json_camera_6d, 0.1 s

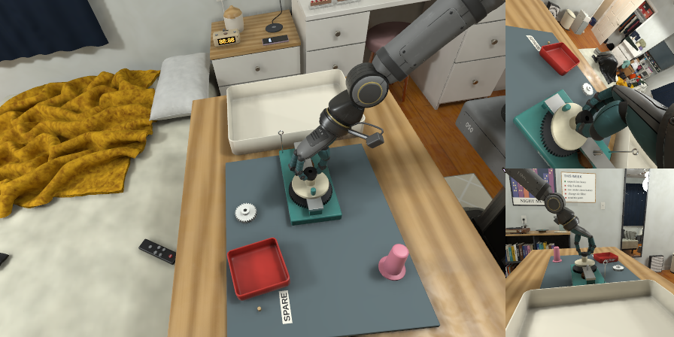R 129 8 674, 14 64 76, -97 25 -3, 22, tips 13 23 104, 20 57 105, 5 58 105. Base. Camera 634, -14 -65 -75
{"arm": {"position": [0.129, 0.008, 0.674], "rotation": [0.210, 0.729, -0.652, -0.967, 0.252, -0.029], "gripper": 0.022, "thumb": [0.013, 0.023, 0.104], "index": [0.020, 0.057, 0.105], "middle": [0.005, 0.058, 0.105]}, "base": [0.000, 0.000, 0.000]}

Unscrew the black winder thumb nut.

{"arm": {"position": [0.127, 0.006, 0.674], "rotation": [0.648, 0.512, -0.563, -0.748, 0.564, -0.348], "gripper": 0.007, "thumb": [0.014, 0.047, 0.096], "index": [0.018, 0.043, 0.101], "middle": [0.005, 0.045, 0.100]}, "base": [0.000, 0.000, 0.000]}
